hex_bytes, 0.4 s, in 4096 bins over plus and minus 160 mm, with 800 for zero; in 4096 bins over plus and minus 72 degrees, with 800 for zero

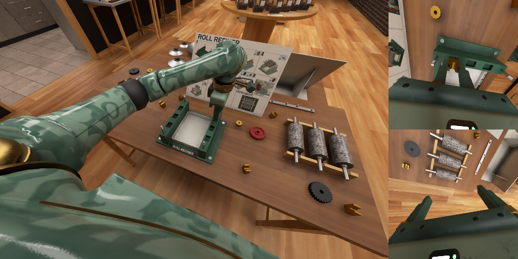R 522 173 180, 13 94 31, -18 -28 94, 110. L 92 383 352, 1 100 0, -40 0 -92, 26. Base. Camera 1319, 0 82 58, 100 0 0

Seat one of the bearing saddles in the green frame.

8008008008008008000007FA8098727F97F3801FFF800800800
